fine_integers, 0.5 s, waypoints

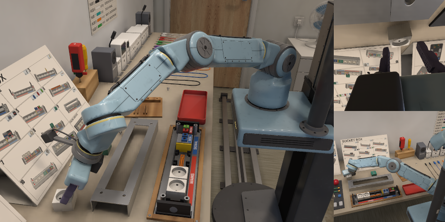R 620 550 905, 49 9 -87, -18 98 0, 54. Base. Camera 332 1052 1405, 10 -86 -50, -99 -12 1
62050,55009,90491,-2412,26118,599,5406,0,0,0

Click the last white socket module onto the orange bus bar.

62043,55206,87833,-2408,26114,612,5406,1,-17,0
